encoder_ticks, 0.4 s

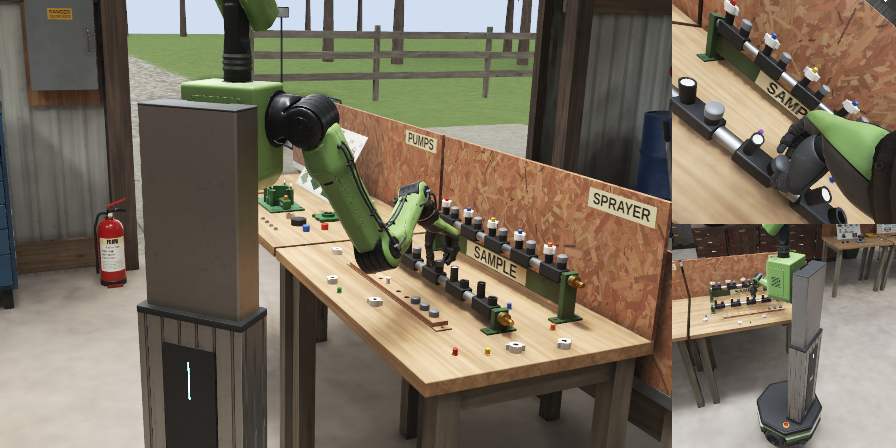R joints 12 22 99 -81 38, 532 -343 90, 0 0 -100, 80 -60 0, 30, tips 15 24 124, 24 70 126, 6 69 125, -10 40 64. Torso joints 810. Base. Camera -1433 -888 743, 88 39 -27, 40 -91 2
2184,2301,3175,1124,2482,30,15,24,124,24,70,126,6,69,125,-10,40,64,810,0,0,2048

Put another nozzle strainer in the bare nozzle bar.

2196,2305,3200,1086,2483,25,15,28,124,24,65,126,6,64,125,-10,41,66,810,0,0,2048
